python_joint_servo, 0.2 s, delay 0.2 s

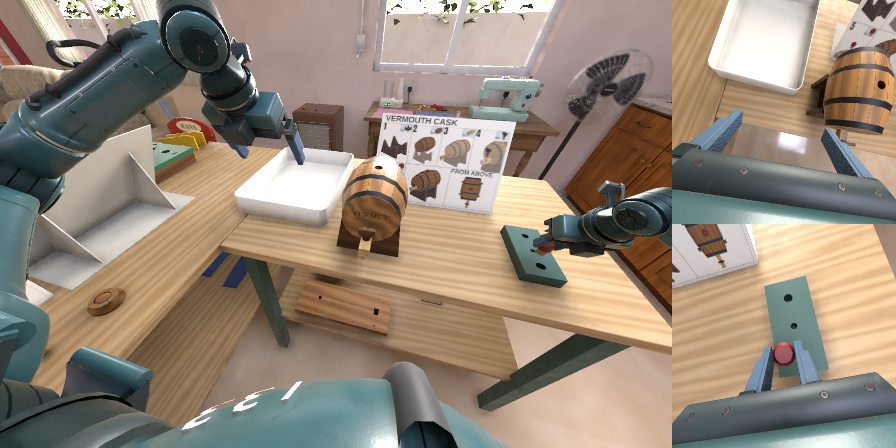R joints 72 59 -73 88 65 -63 -149, 604 -363 101, 53 0 -85, 1 -100 0, 28. L joints 95 57 -64 114 79 -100 55, 479 256 304, 50 1 -87, 3 -100 0, 110. Torso joints 348. Base. Camera 111 23 484, 73 20 -65, 27 -96 0
right.servo_j([1.256, 1.031, -1.268, 1.538, 1.139, -1.107, -2.604])
right.gripper.move(0.028)
left.servo_j([1.652, 0.995, -1.109, 1.995, 1.386, -1.753, 0.953])
left.gripper.move(0.110)
torso.move(0.348)
base.move(0.000, 0.000, 0.000)

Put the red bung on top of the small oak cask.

right.servo_j([1.377, 0.863, -1.287, 1.524, 1.134, -1.254, -2.495])
right.gripper.move(0.000)
